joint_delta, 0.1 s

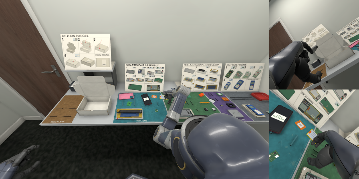R joints 34 33 26 84 5 -81 -31, 433 -568 77, 0 0 -100, 88 -48 0, 41, tips 15 19 124, 24 75 125, 6 75 125, -10 40 66, -22 39 60. L joints 23 4 32 100 91 -92 -77, 431 279 173, 64 -51 -57, -45 35 -82, 42, tips 15 -8 118, 15 -86 119, 7 -44 74, -10 -40 66, -21 -39 60. Torso joints 645. Base. Head -30 40. Camera 107 -43 664, 66 -38 -65, -50 -87 0

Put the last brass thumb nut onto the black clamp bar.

R575558506405523507406499t499501500i500500500m500500500r500501500l501500500 L500500500500500500500501t500500500i500500500m500500500r500500500l500500500 B500500500 E501500
